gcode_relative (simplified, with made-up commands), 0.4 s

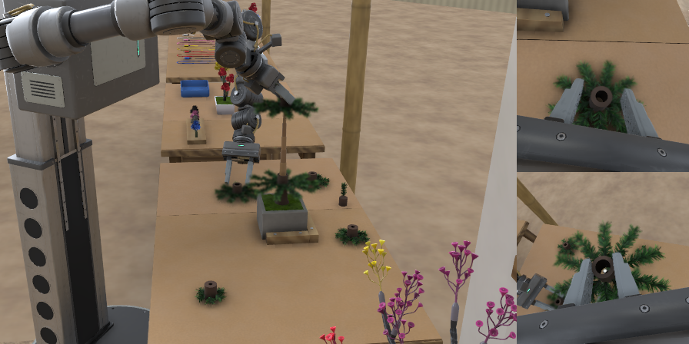R 505 160 372, 43 61 -67, 82 -57 0, 26. L 306 303 47, 19 -72 -67, -97 -26 0, 50. Base. Camera 1038 -1239 808, -36 84 -39, 92 40 2

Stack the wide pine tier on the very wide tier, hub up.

T1 G91 G1 X0.1 Y0.2 Z-74.6 A0.0 B0.0 C0.0 S0.2
T2 G91 G1 X0.3 Y-0.4 Z-8.2 A-0.3 B0.1 C-0.1 S6.1
